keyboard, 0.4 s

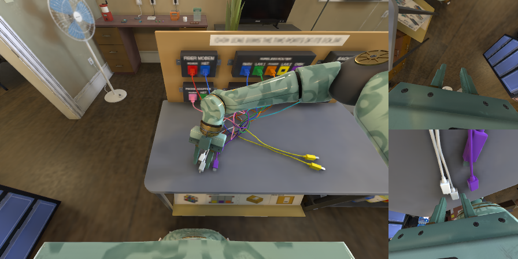R 26 448 209, -18 86 -47, 93 -1 -37, 34. L -451 244 114, -7 98 20, -94 0 -35, 34. Base. Head 0 51. Camera 477, 0 78 63, 100 0 0

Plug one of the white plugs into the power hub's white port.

R> f10 w1
